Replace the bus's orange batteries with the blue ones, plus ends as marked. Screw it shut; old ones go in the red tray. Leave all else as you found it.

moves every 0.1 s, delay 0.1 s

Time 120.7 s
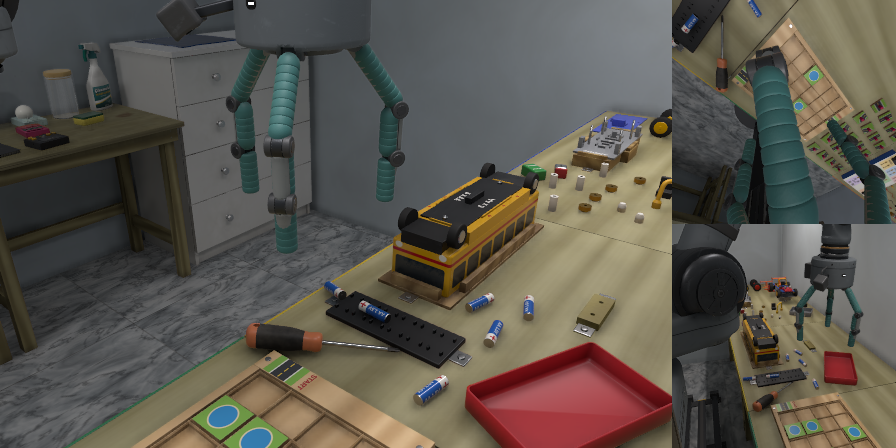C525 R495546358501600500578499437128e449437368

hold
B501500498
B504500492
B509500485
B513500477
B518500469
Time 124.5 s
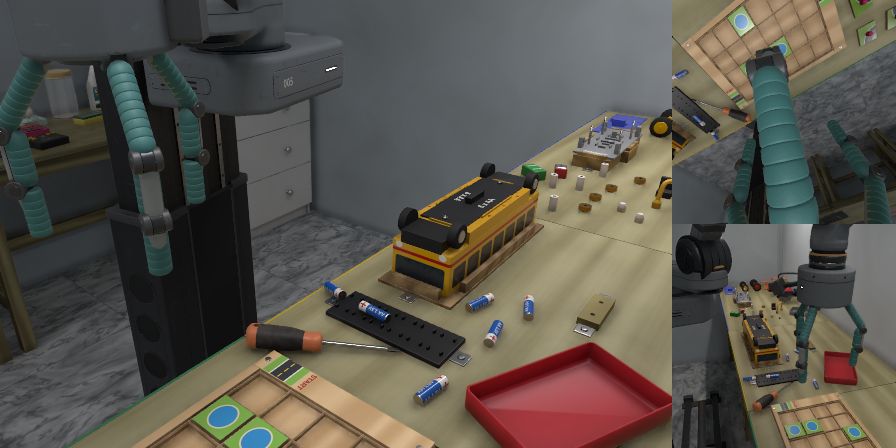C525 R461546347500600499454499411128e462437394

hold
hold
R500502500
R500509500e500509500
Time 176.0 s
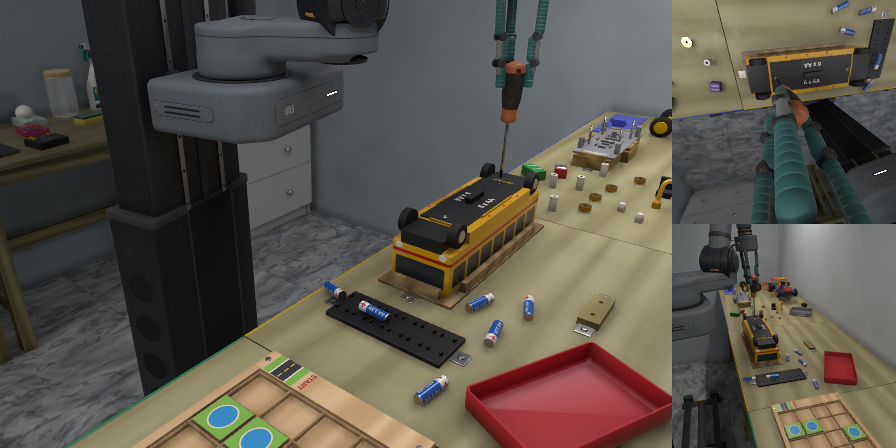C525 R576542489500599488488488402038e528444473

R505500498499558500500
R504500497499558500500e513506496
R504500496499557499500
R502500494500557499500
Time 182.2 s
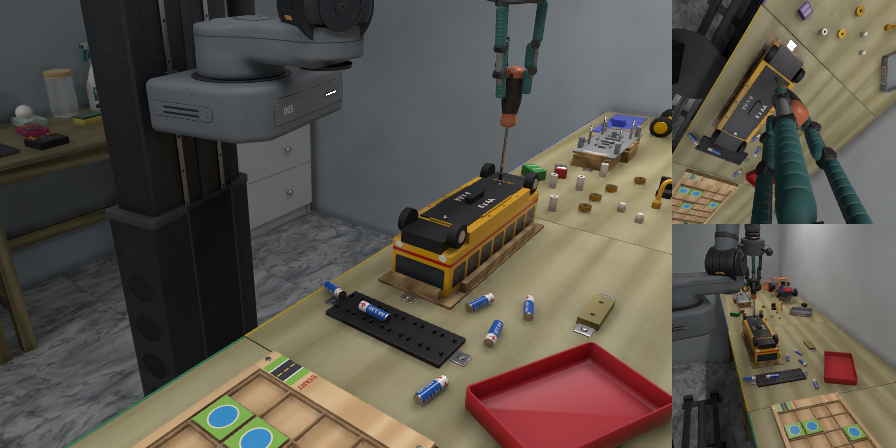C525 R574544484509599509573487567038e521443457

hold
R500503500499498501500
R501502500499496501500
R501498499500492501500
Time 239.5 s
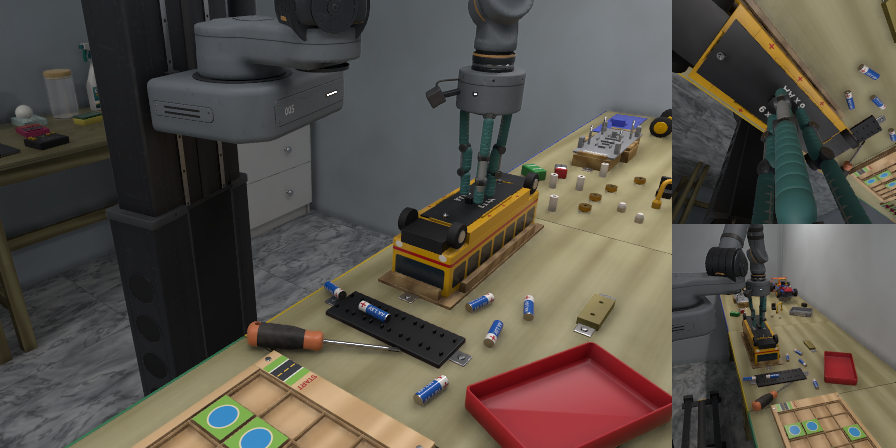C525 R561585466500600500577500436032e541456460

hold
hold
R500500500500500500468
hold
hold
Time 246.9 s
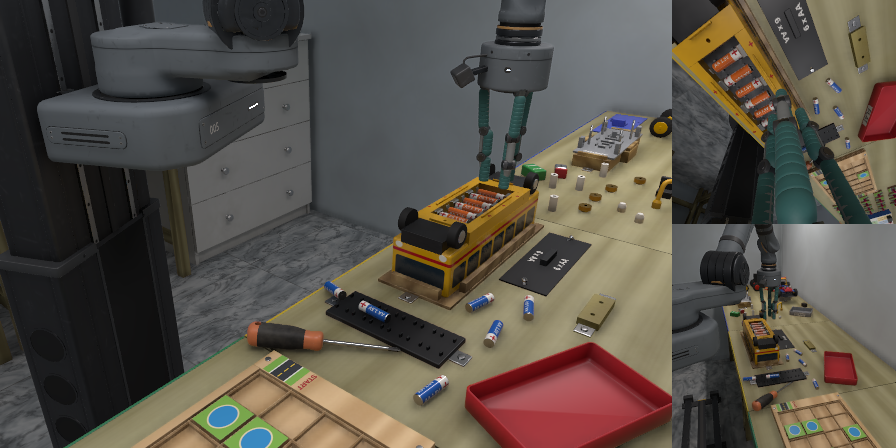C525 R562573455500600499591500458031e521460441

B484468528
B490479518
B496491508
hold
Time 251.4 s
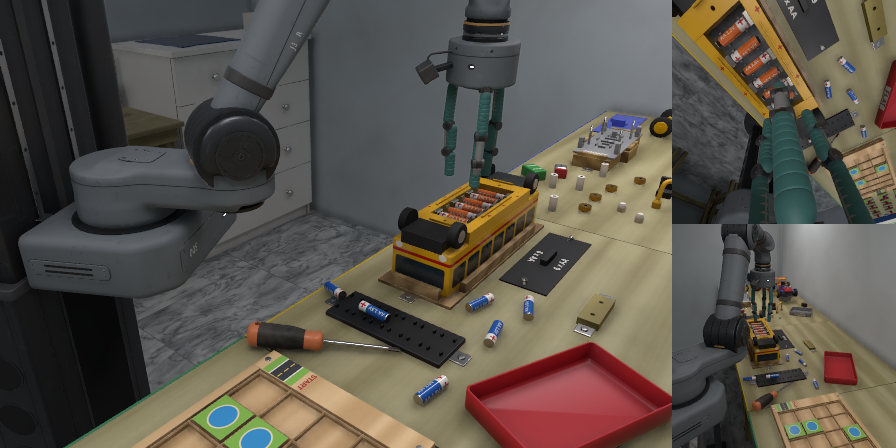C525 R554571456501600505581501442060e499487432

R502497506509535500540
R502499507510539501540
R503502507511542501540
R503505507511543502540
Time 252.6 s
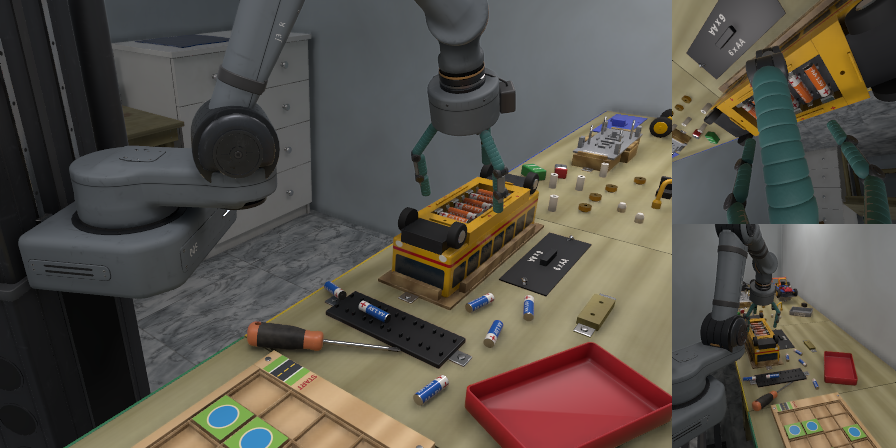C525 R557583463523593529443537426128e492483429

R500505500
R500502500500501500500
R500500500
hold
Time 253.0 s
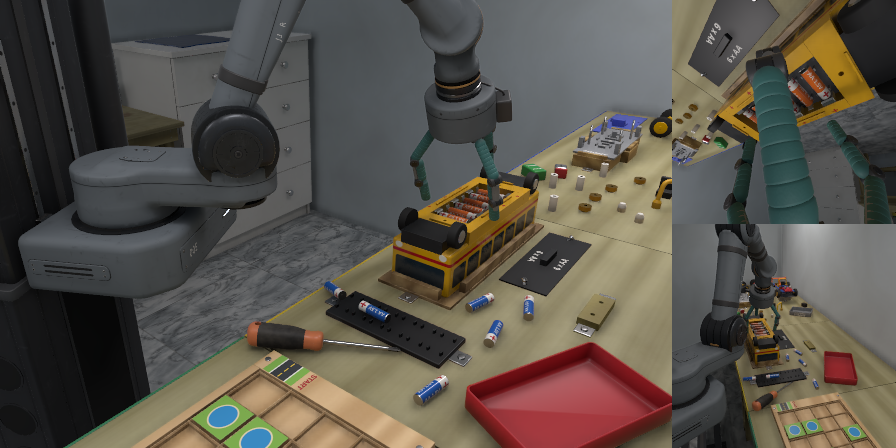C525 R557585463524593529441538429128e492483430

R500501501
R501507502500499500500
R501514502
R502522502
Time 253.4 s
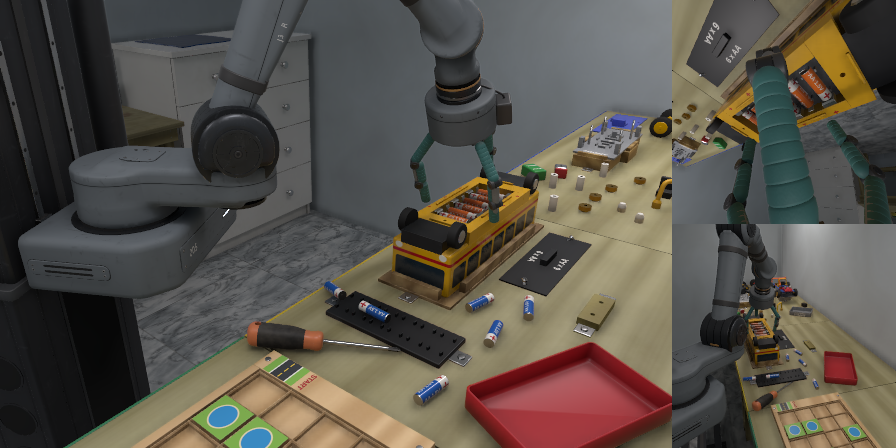C525 R557587463524593529441538428128e494484430

R503527503
R503523503
R502516503500499500500
R500509502
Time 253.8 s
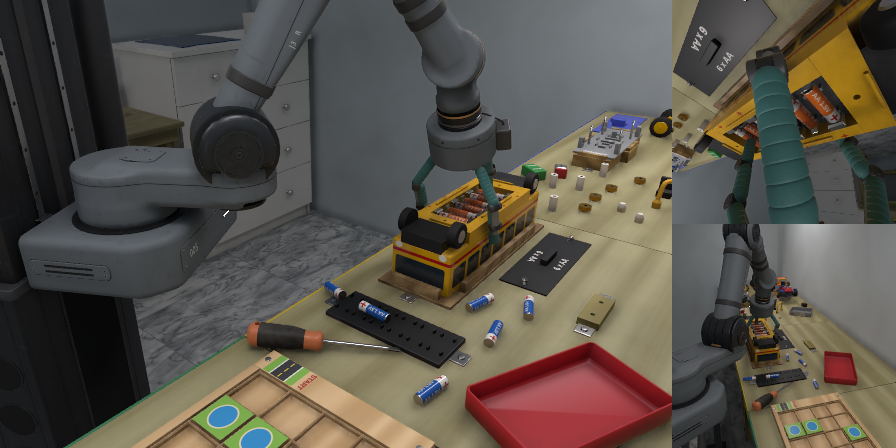C525 R558597465523593529442537428128e501487432

R500506501
R499504498
R498503497
R497502496
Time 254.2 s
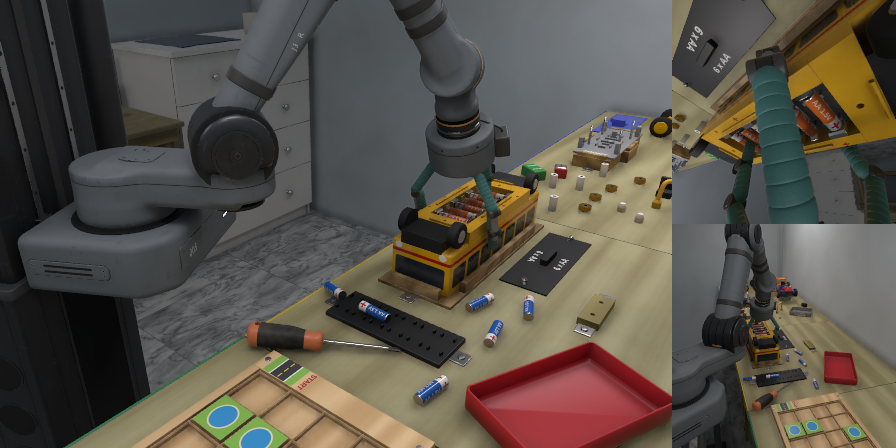C525 R558598465524592530442538428128e502488431

hold
R497502497
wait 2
R497501497
R496501496
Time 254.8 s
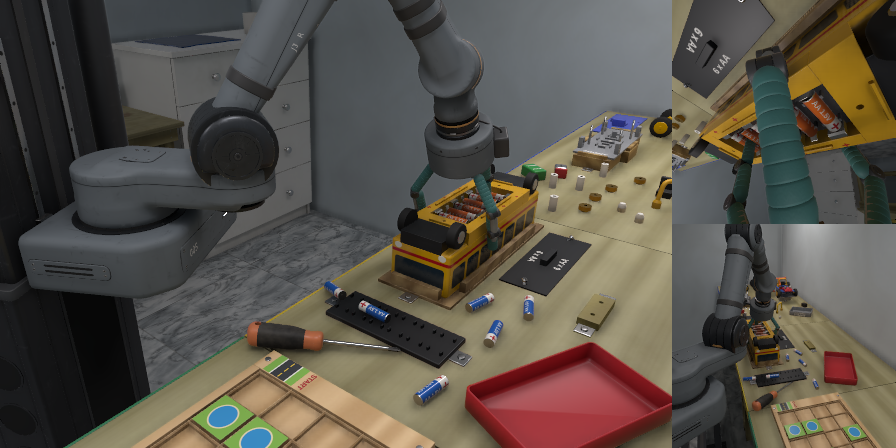C525 R558598464524592530442538428128e501487431

R495501494
R494500493
R494498493
R494497494
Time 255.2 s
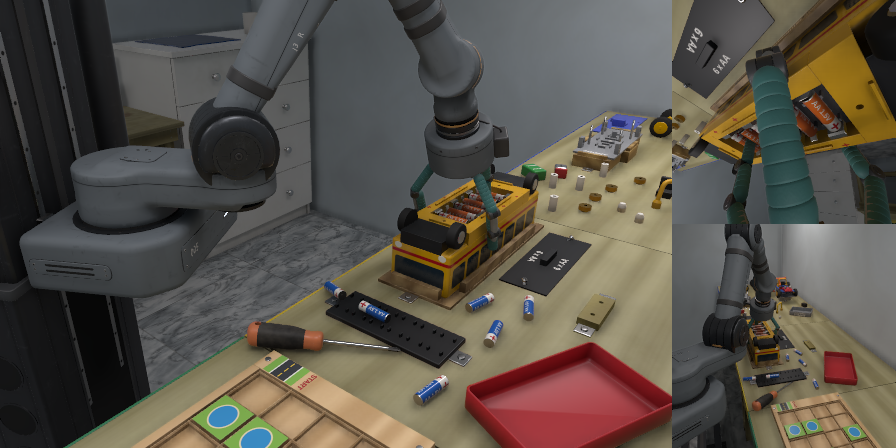C525 R558598464524592529442538428128e501487431

R494496494
R495496494
R495497495
R497498496
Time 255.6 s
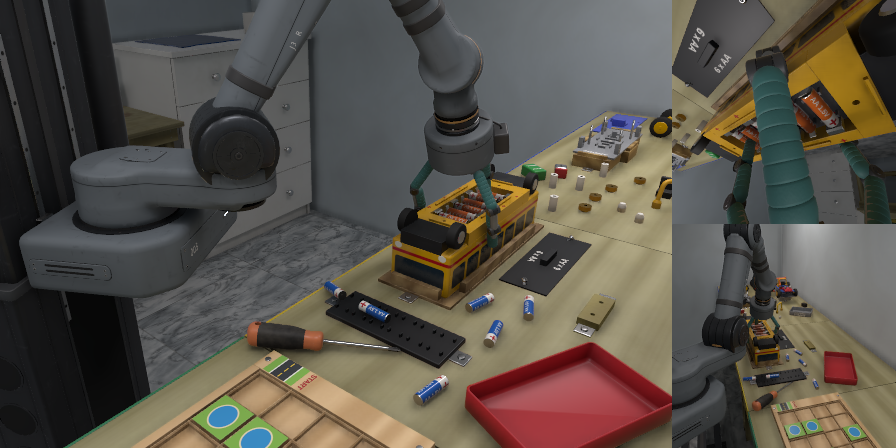C525 R557597464524593529442538428128e500486431

R499500499
R501501502
R503502503
R503502504
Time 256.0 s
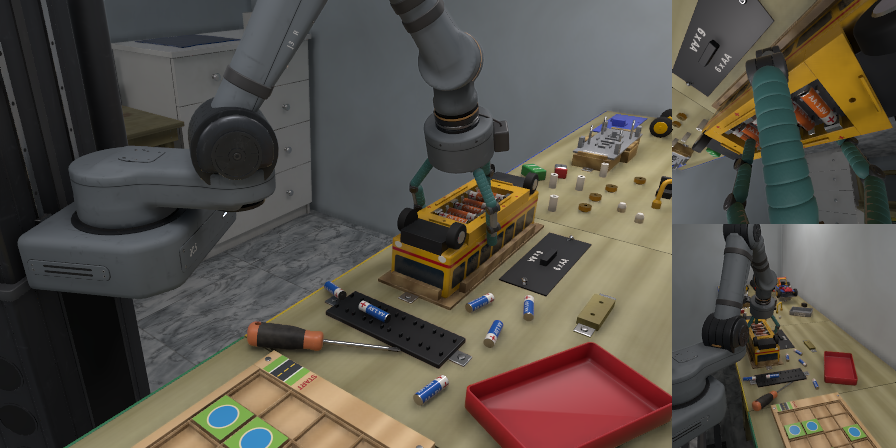C525 R557596464523593530442538428128e500487431

hold
hold
hold
R500501500
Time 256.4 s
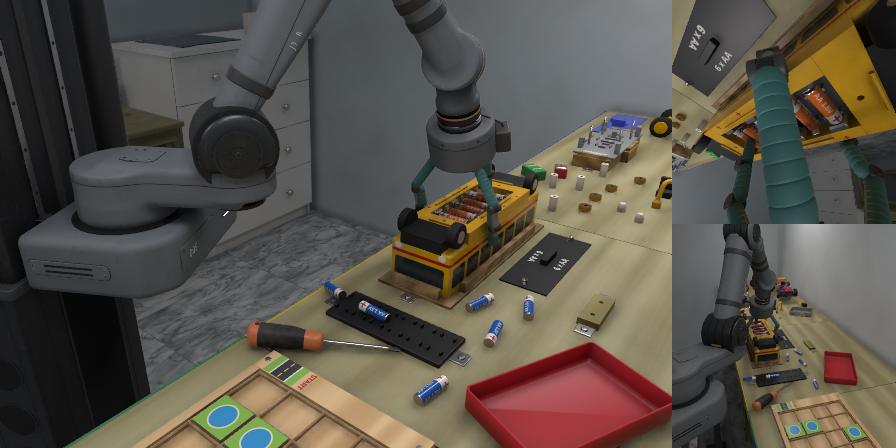C525 R558596464523593529442537428128e501487432

R500503499500501500500
R500505498
R499505498
R498503497
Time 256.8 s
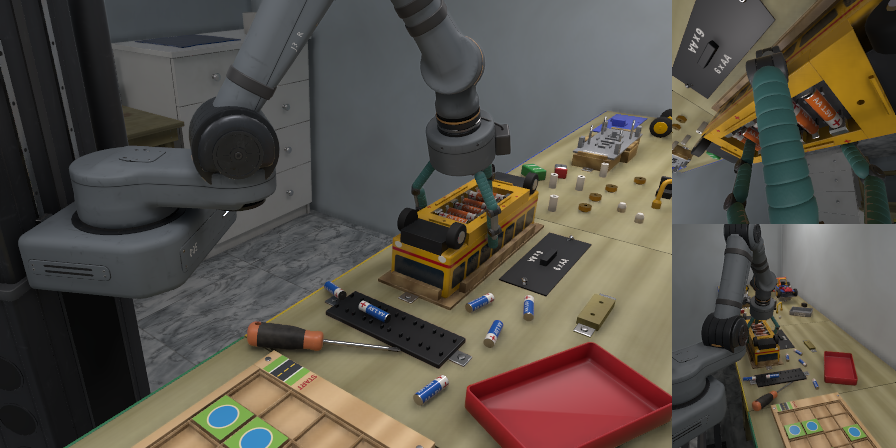C525 R558598464524593529441537428128e501487432

R497500497
R497499496
R496498496
R496498495
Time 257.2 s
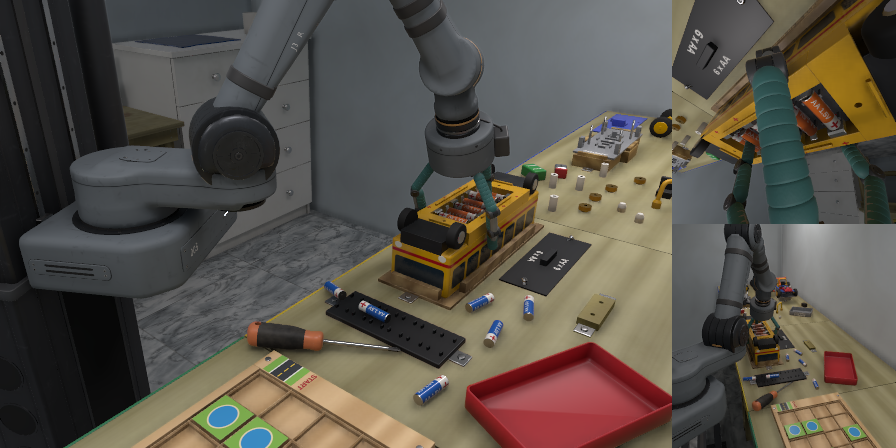C525 R558598464524593529441538428128e501487431

R496498495
R496498495
R496498495
R496499496
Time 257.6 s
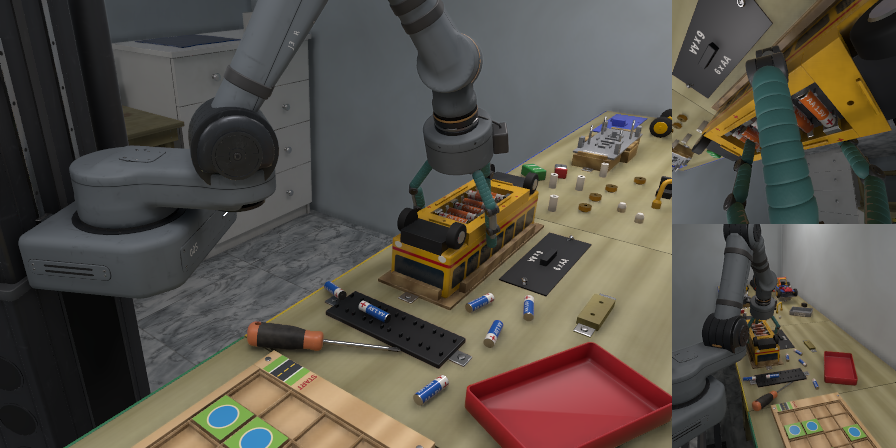C525 R557596463524592529442538428128e500486430

R497497497
R500492500
R502488503498500502500
R504486507494500505500
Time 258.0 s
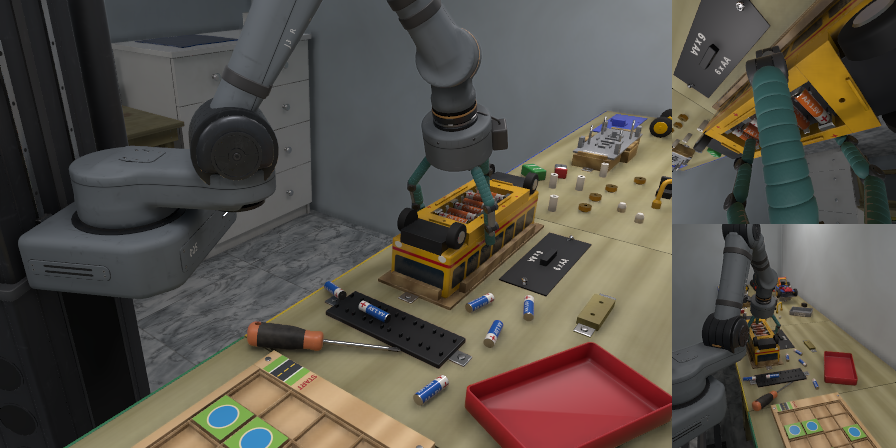C525 R556594462523593529441537428128e498485429

R507485510490500508500
R510484511487500510500
R511484510485500511460
R510485509486500510460
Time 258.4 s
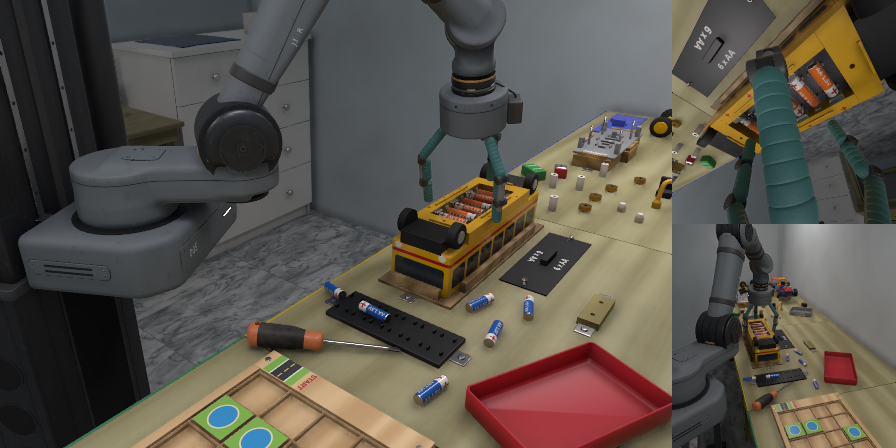C525 R560586466509599512437515423128e503488441

R508486510488500509460
R508486510489500509460
R508487509489500508460
R506490507491499507460
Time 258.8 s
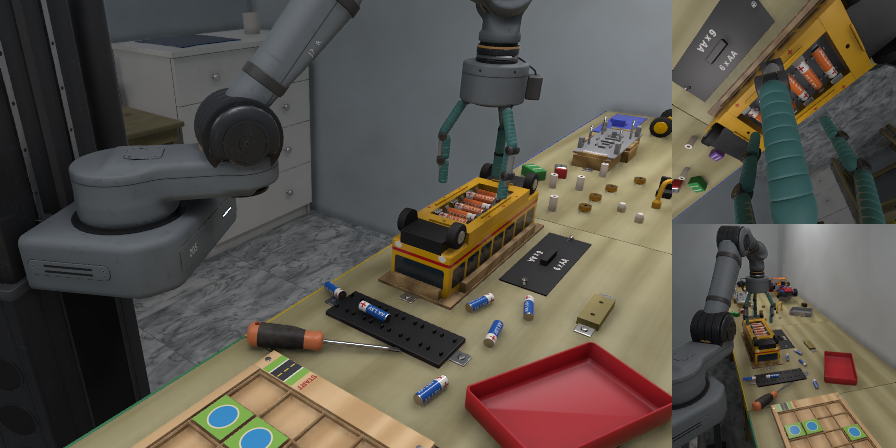C525 R563581469497600497436496423104e510494450

R504493506494499505460
R502497503497500503460
R500499502499500501460
R500500501499500500468
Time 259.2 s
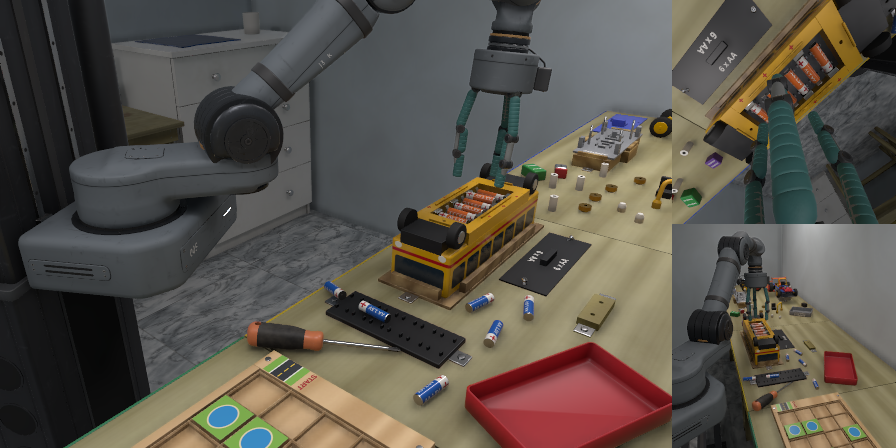C525 R564578471491599490437486423068e517502457

R500500501500500500466
hold
hold
hold
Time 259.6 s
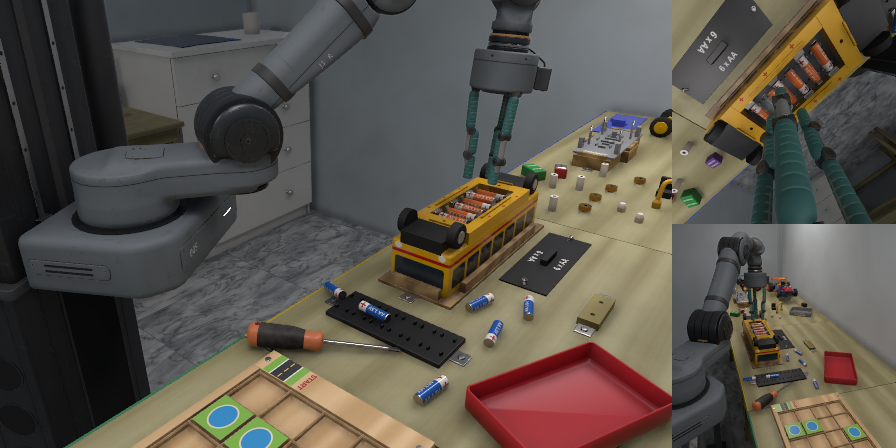C525 R564578471491599490437486423032e517503457

hold
hold
R499504500
R498509500500499500500
R498514500
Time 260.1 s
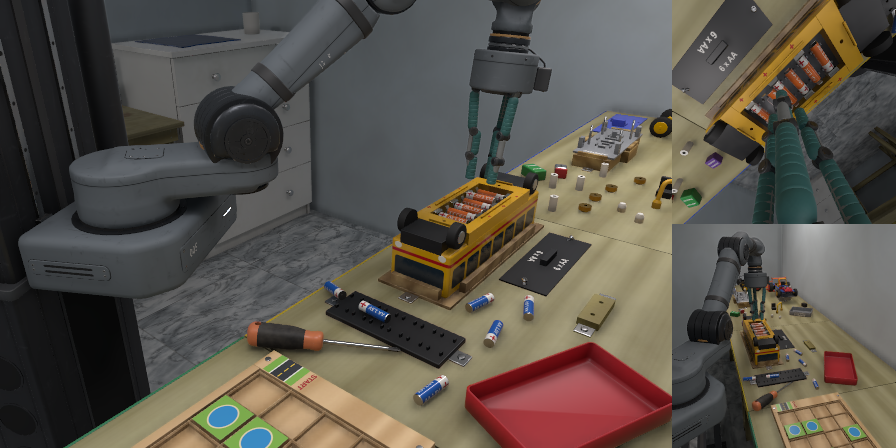C525 R564579471491599490437486423029e517503457

R498517499500499499500
R499515499500499499500
R499510499
R499507499
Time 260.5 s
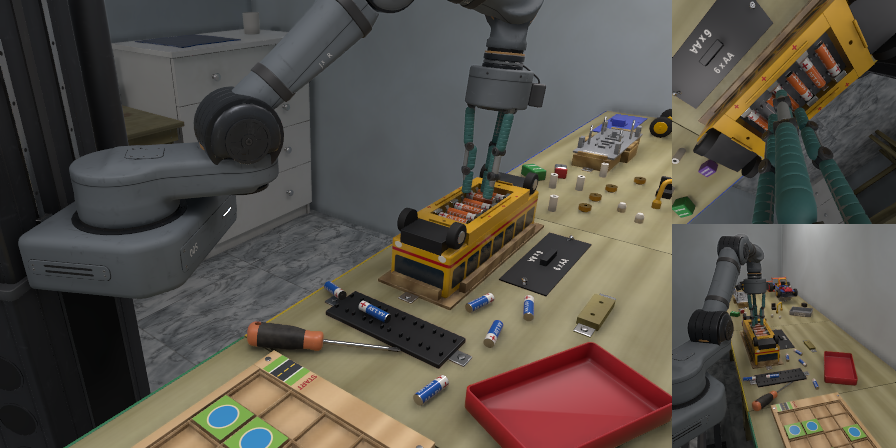C525 R563586471492599489439486422029e516502457

R500504499
R500502500
R500502500500500500471
hold
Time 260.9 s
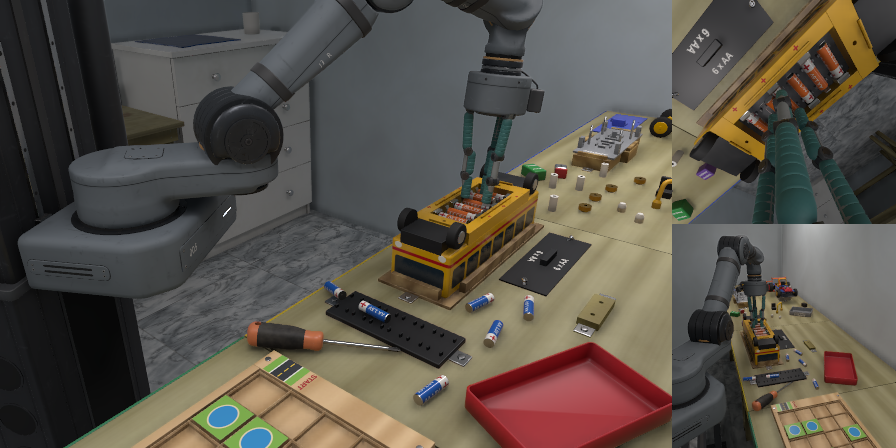C525 R563587471492599490439487422029e516502457

hold
hold
hold
hold
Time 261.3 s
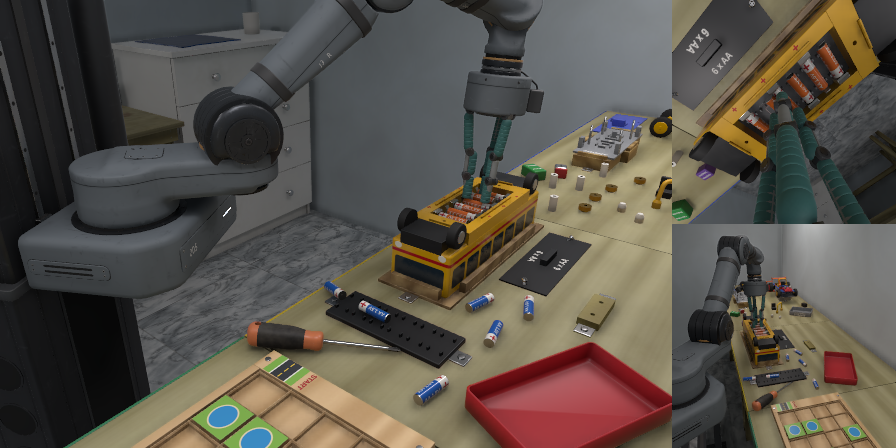C525 R563587471492599490439487422023e516502457

hold
hold
hold
R501500500
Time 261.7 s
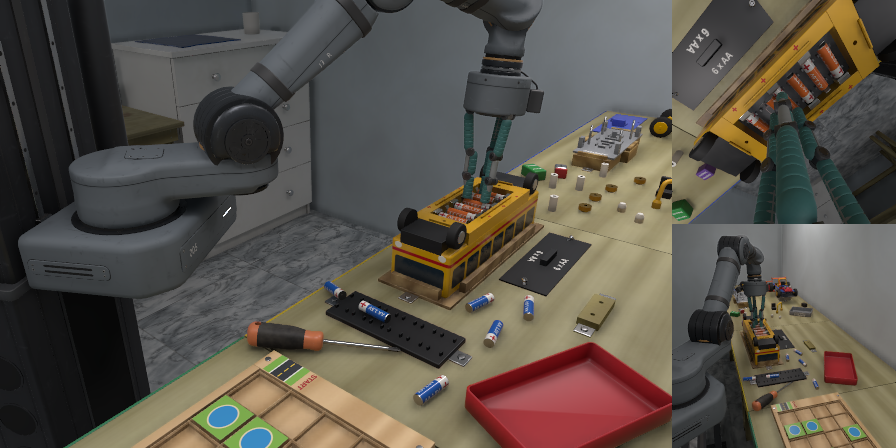C525 R563587471492599490439487422022e516502457

R501498499
R500495500
R500491500
R500487500
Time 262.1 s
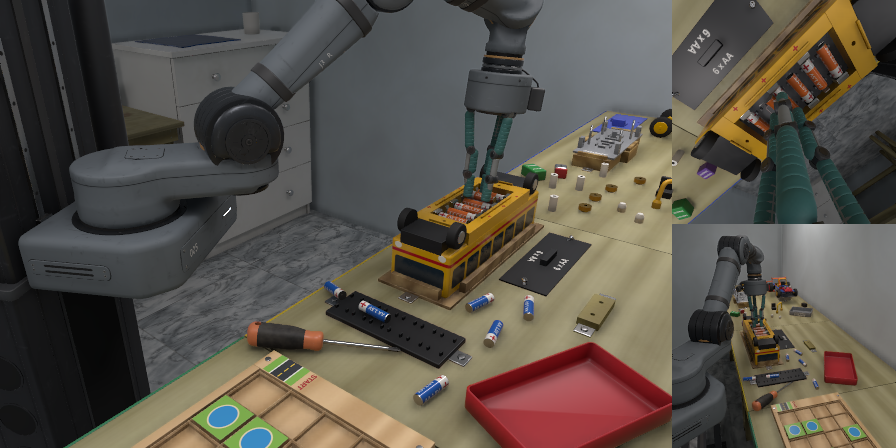C525 R563585471492599490439487422022e516502457

R500485500
R500486500
R500489500
R500494500
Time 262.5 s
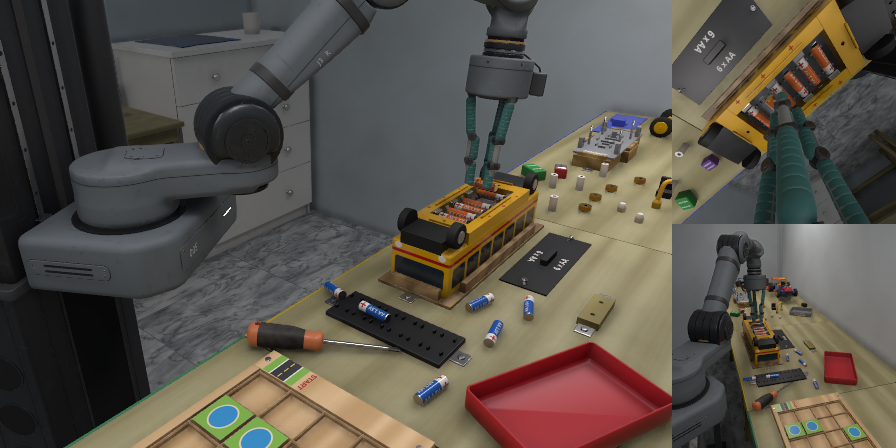C525 R563579471492599490439487422022e515501456

hold
hold
R500499494500505500500
R501498487500511499500
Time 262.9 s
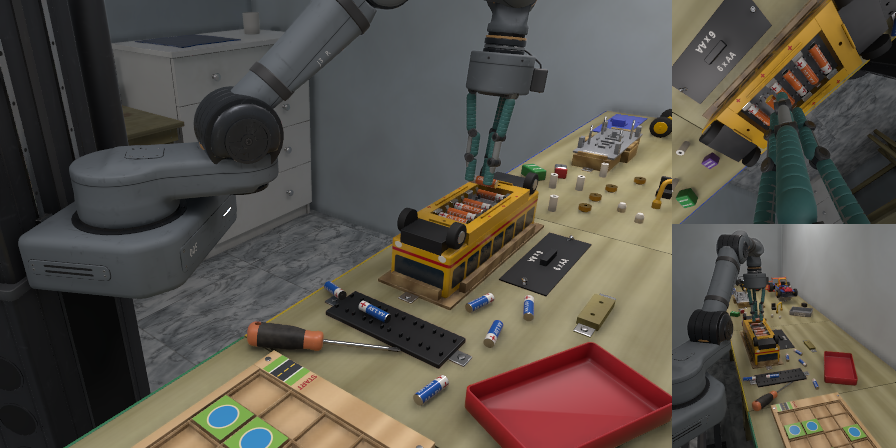C525 R563579471492599489438487423022e515501457

R502498473500519498500
R502499461500526498500
R502500449500530498500
R502500442500532498500
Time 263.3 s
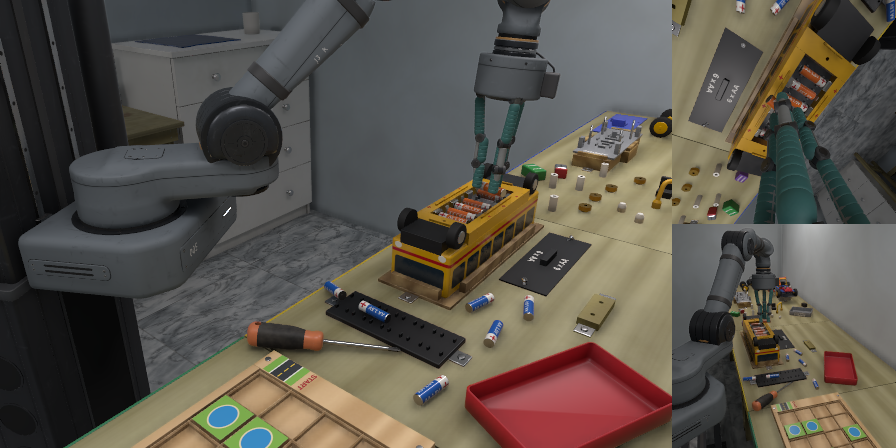C525 R564578458491599492417488446022e514498449

R503502438499532497500
R503504438499530497500
R503505438499529498500
R503506438499529498500
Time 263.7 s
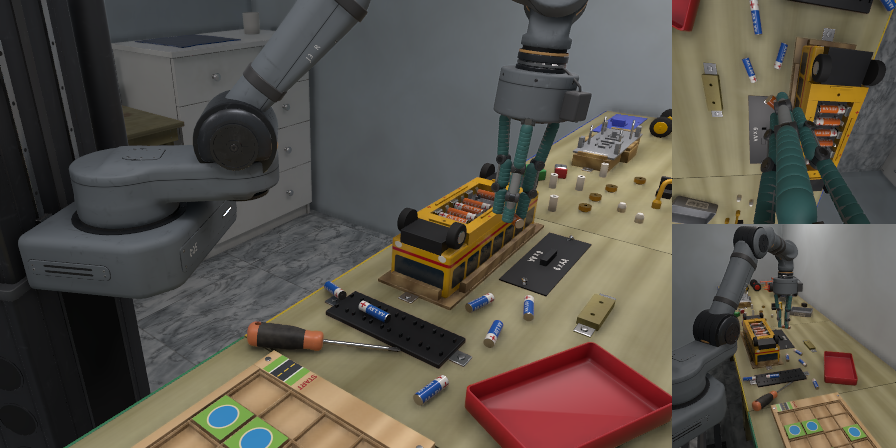C525 R565580428492600496400492495022e513494430

R503507438499529498500
R503509439500528497500
R503511439500529497500
R503513438499530498500
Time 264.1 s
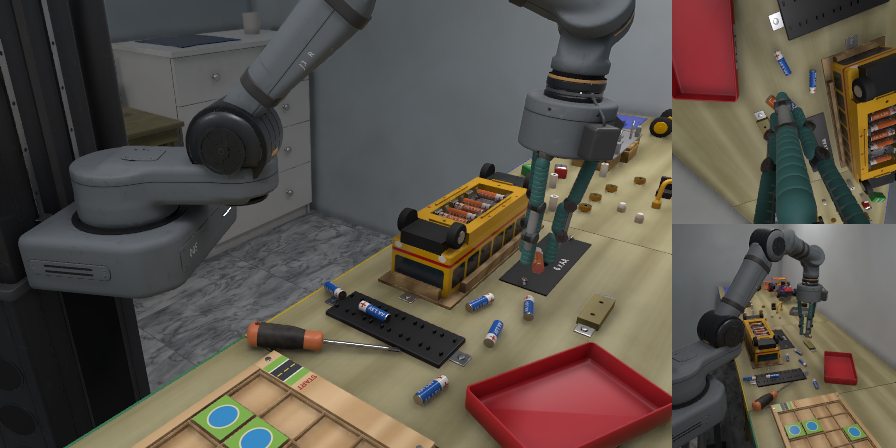C525 R566584401495600499407495537022e514496415

R503516440499530498500
R503520442499531497500
R503526448499530497500
R502531456499529497500
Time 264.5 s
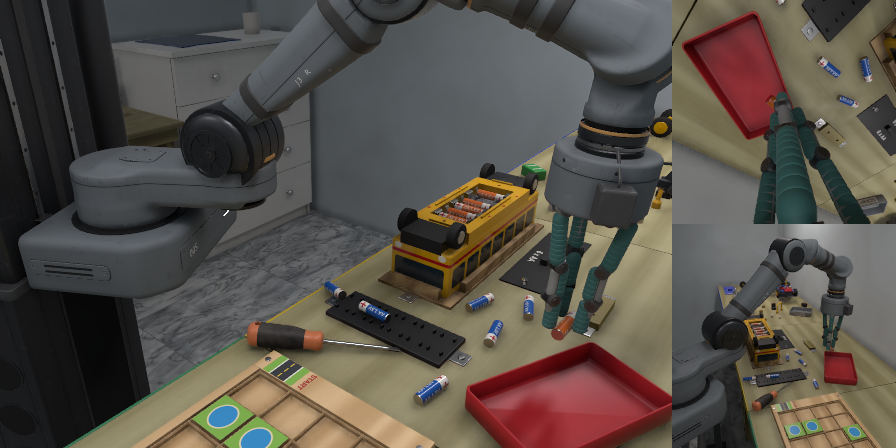C525 R567592376497600501434498575022e518503399

R502534469499523498500
R502533480499517498500
R501527491499509499500
R500520498499504500500
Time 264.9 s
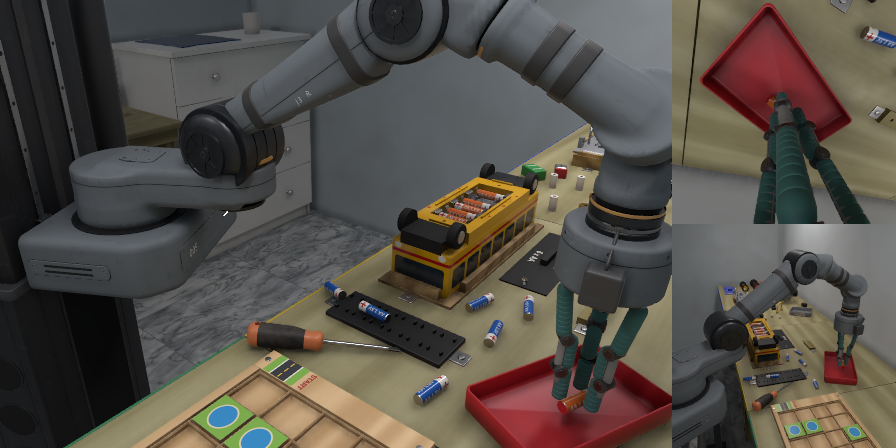C525 R567605366499600501455499589022e520509393

R500511501
R500505501499500499510
R500504501500499500506
hold
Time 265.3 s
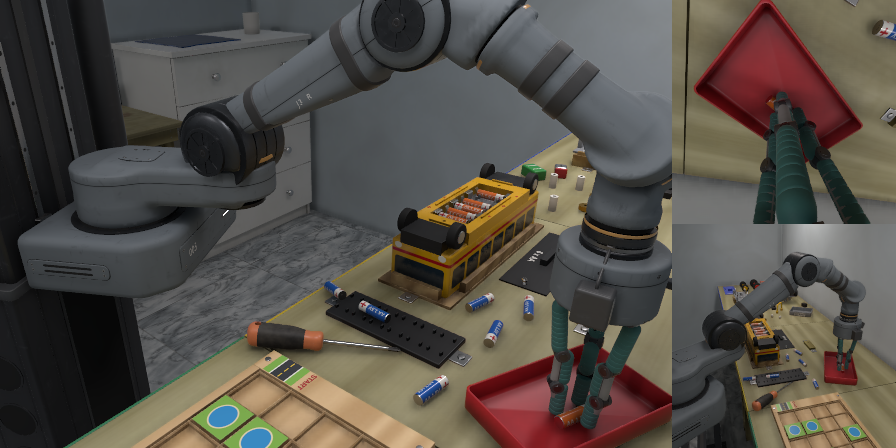C525 R567609366500600500457500590026e521511393

R501500500
hold
hold
hold
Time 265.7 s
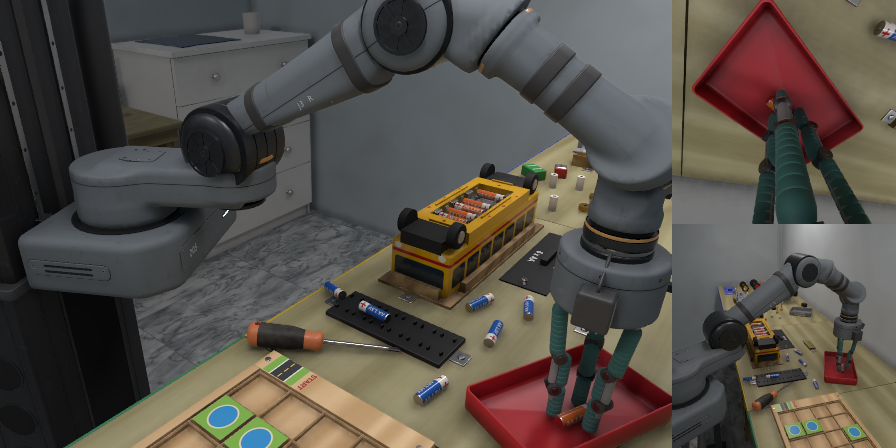C525 R567609366500600500456500590029e521512393

R500497500
R500491501
R500480504500496500500
R500470509500490501500
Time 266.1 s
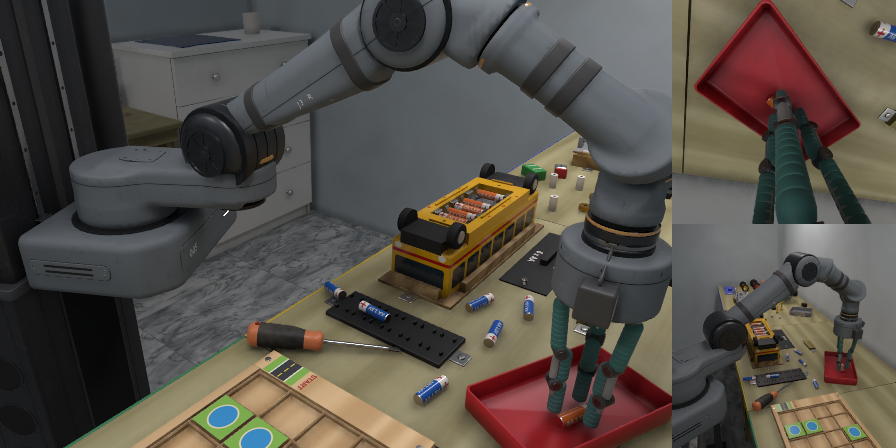C525 R567606367500600500456500590028e521511393

R499463520500483503500
R499460531500476504500
R499463544500471505500
R498469554500468505500
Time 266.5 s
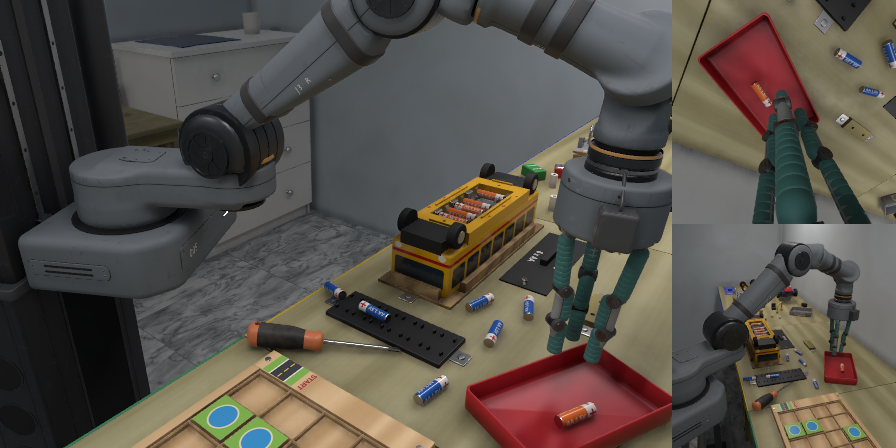C525 R567589379495600499428498570028e518502402

R497477560500467506500
R496483563501467506500
R497487564501469506500
R497489565501469506500
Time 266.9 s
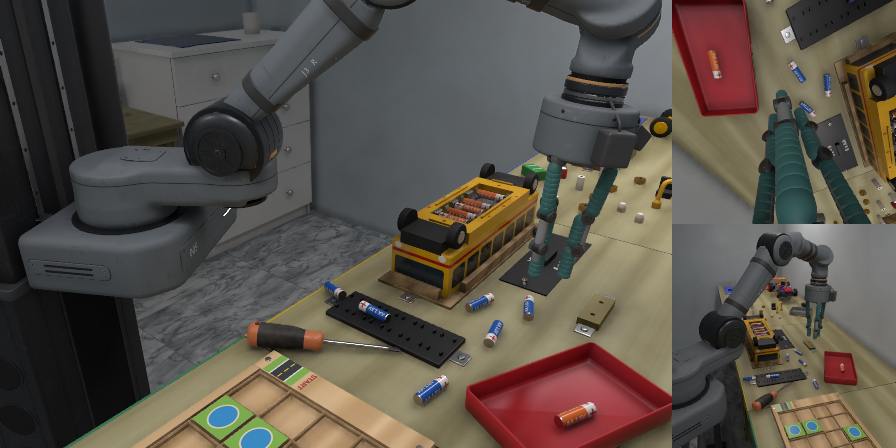C525 R566580406489599495405491528028e517498418

R497492566501469505500
R497494565501470505500
R496496565501471505500
R496498565501471506500
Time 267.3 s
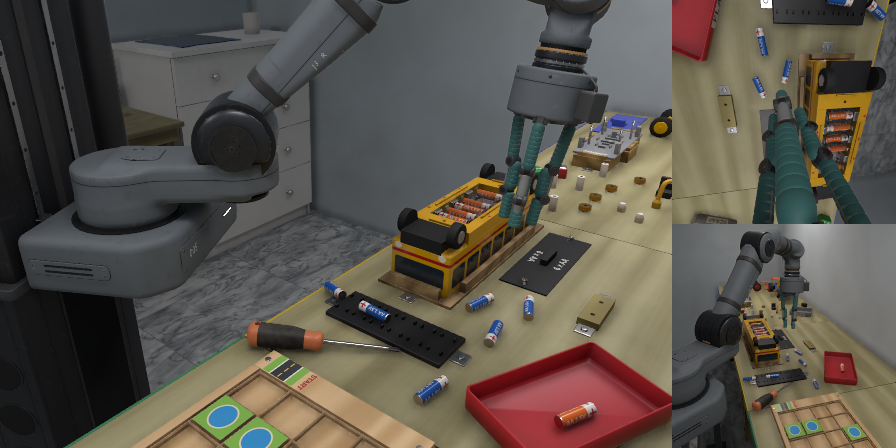C525 R565577430486598490402485489028e517498431

R497501564501469506500
R497503563501468506500
R497505556501470505500
R498507547502473505500
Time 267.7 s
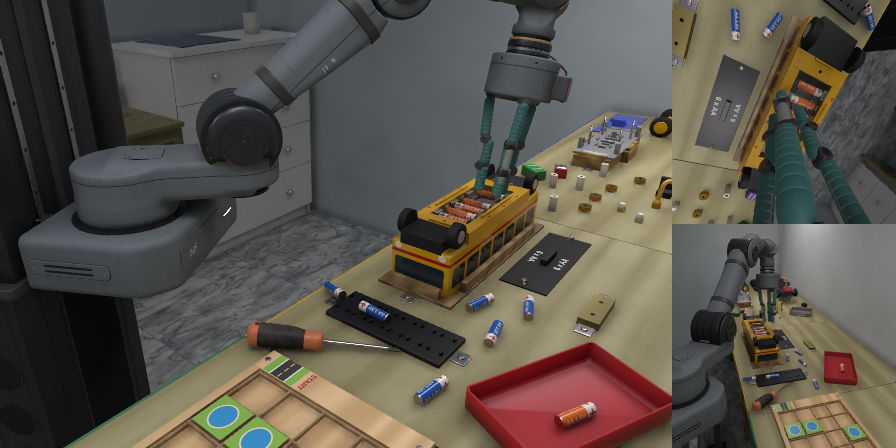C525 R563578458483597484419477446028e520504449

R498506532502479504500
R499505519501486502500
R500502508500493501500
R500501502
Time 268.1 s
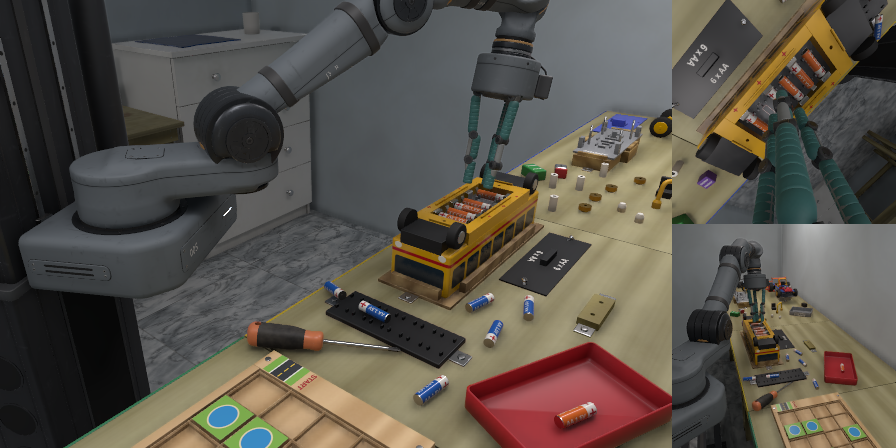C525 R563580470484597480438474426028e521510461

R501501500501500500500
hold
hold
R499504499
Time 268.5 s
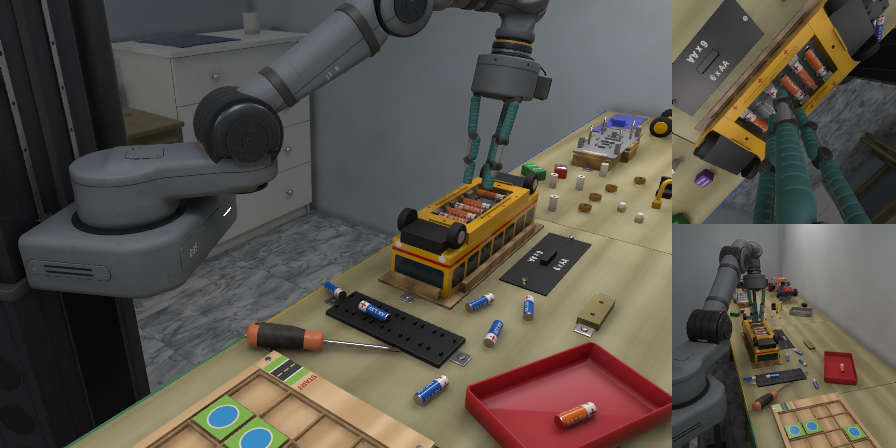C525 R563580471484597480439474425028e521510462

R498509497
R498514496
R497516496
R497515497
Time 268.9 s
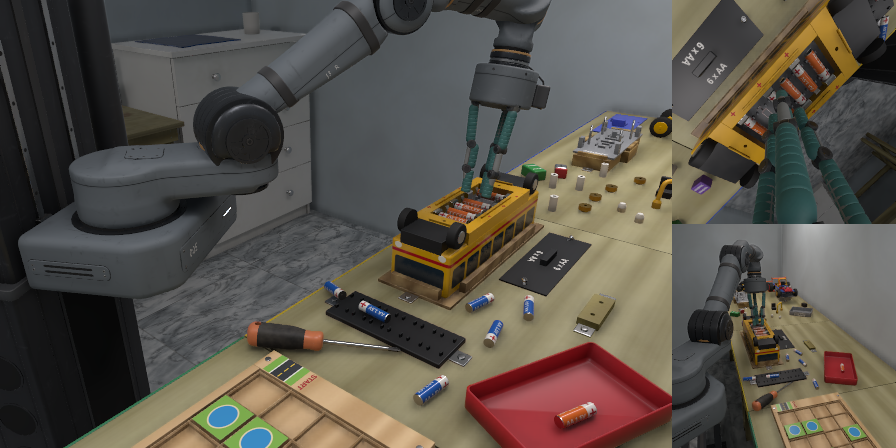C525 R562585469483597480439474425028e521510460

R498511497
R499506498
R499506499
hold
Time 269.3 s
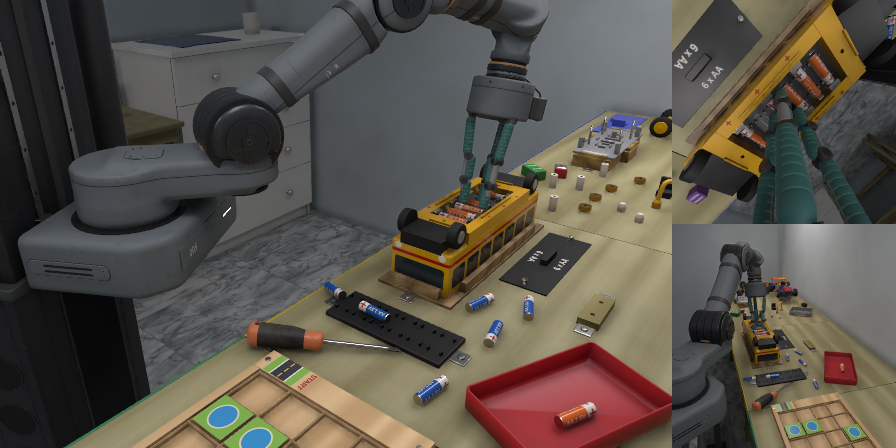C525 R561589468483597480438474425028e521509459

R500503500500500500472
hold
hold
hold
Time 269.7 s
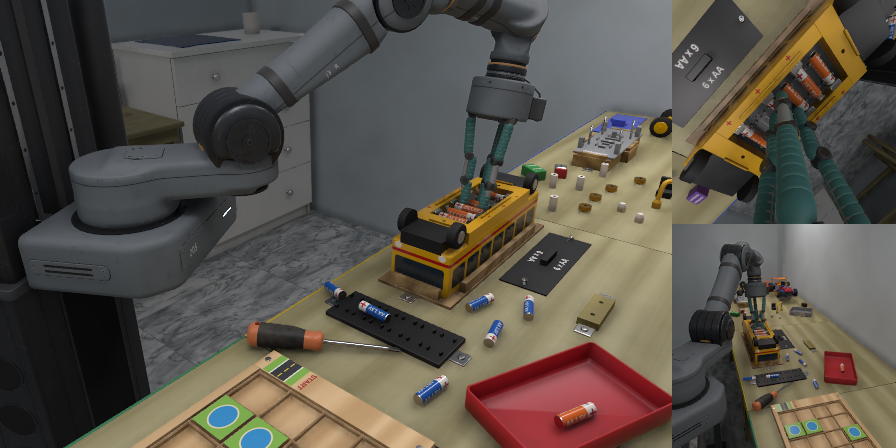C525 R562589468484597480438474425024e521509459

hold
hold
hold
hold
